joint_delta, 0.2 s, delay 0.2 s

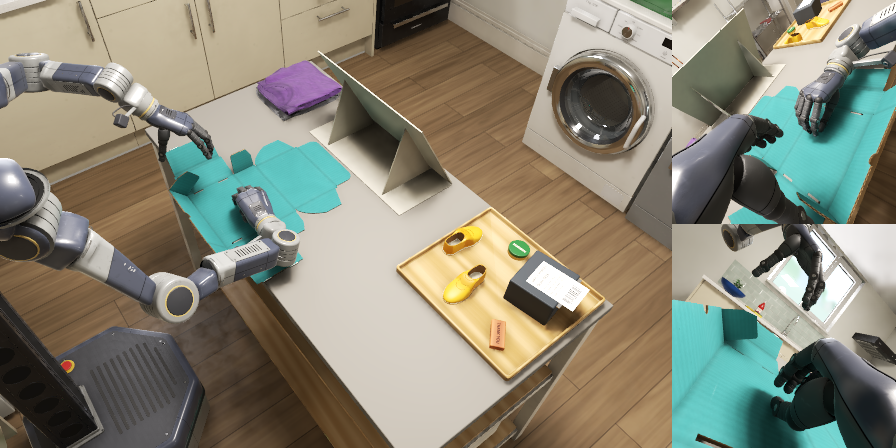R joints 27 39 -52 39 118 -78 -110, 523 -45 23, 7 71 -70, 6 70 71, 11, tips 15 36 124, 21 62 126, 4 62 126, -12 62 122, -28 64 109. L joints 51 65 -89 114 52 -63 31, 450 71 158, 0 -11 -99, -83 55 -6, 96, tips 15 12 123, 21 -105 124, 4 -106 126, -12 -106 122, -28 -102 104. Torso joints 600. Base. Camera 142 -994 1111, 38 53 -76, 81 -59 0

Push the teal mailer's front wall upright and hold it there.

R486499501479501503487527t499473503i500500500m500500500r500501500l500501500 L342503526533380255807478t500486501i500514502m500516500r500515500l501510505 B500500500
